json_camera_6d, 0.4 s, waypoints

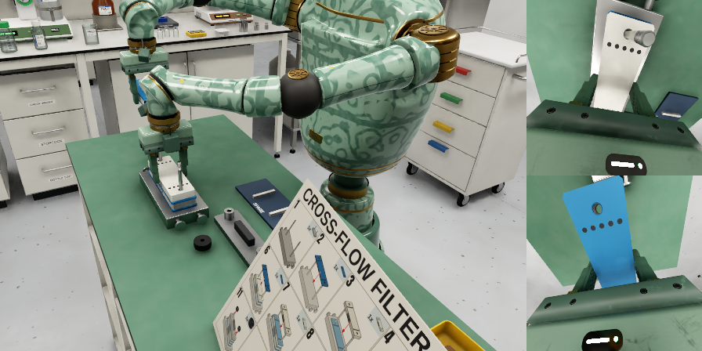R -304 -210 1136, -2 86 51, -87 24 -42, 58. L -218 -4 997, -2 86 51, 87 -23 43, 56. Base. Camera 591, 3 -85 -52
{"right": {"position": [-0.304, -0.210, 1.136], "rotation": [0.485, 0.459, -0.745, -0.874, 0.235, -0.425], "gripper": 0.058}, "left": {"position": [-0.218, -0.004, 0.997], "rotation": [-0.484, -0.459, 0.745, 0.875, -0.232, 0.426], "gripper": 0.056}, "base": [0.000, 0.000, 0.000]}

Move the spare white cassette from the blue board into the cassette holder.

{"right": {"position": [-0.304, -0.210, 1.135], "rotation": [0.485, 0.459, -0.744, -0.874, 0.235, -0.425], "gripper": 0.048}, "left": {"position": [-0.217, -0.004, 0.997], "rotation": [-0.484, -0.459, 0.745, 0.875, -0.231, 0.425], "gripper": 0.072}, "base": [0.000, 0.000, 0.000]}
